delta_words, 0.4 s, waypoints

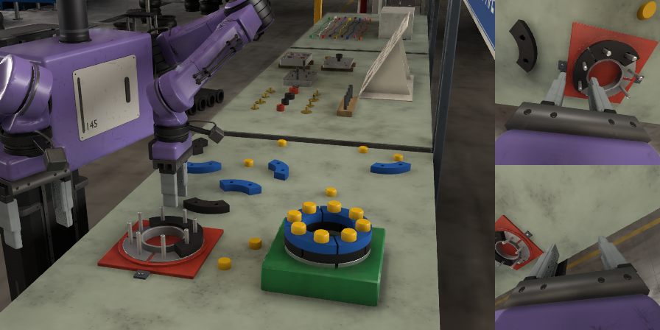R -307 414 816, 0 100 0, -62 0 -79, 76. L -147 509 1144, 0 100 0, -25 0 -97, 44. Base. Camera 595, 0 36 93, 100 0 0

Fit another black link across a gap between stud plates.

R away 1 tipaway 0 L right 40 up 4 away 82 tipaway 0 open 10 B501500500
